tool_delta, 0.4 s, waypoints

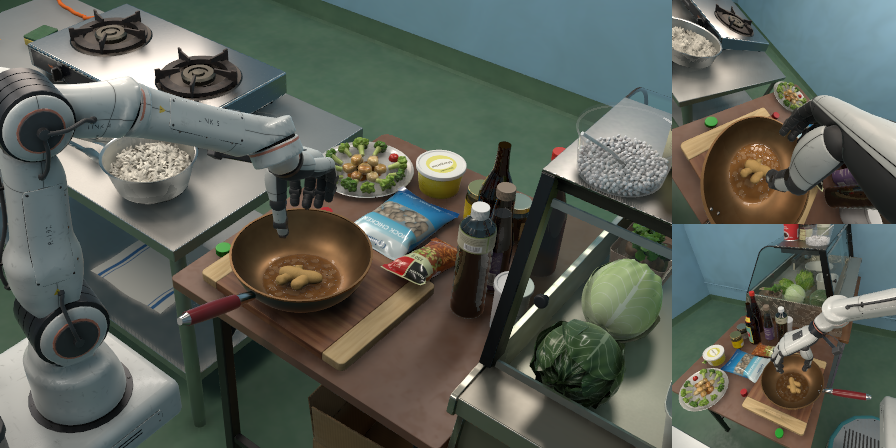R -76 1039 1338, 0 100 2, 29 -2 96, 73, tips 21 19 176, 30 113 178, 6 113 178, -18 115 172, -39 117 155. Camera 1236, 1 62 78, 100 -1 0

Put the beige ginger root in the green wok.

done
